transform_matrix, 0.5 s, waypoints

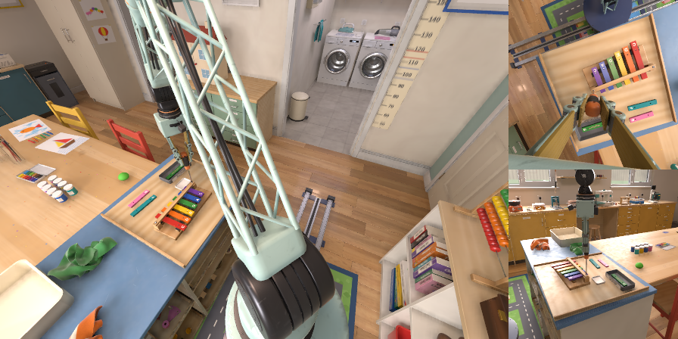R 650 -384 1005, 0 0 -100, 46 89 0, 31. Camera 16 137 1648, 32 -65 -69, -90 -44 0
matrix: -0.886 0.463 0.000 0.650 0.463 0.886 -0.002 -0.384 -0.001 -0.002 -1.000 1.005; gripper: 0.031

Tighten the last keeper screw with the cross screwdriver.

matrix: -0.293 0.956 -0.004 0.652 0.956 0.293 0.000 -0.383 0.001 -0.004 -1.000 1.002; gripper: 0.000
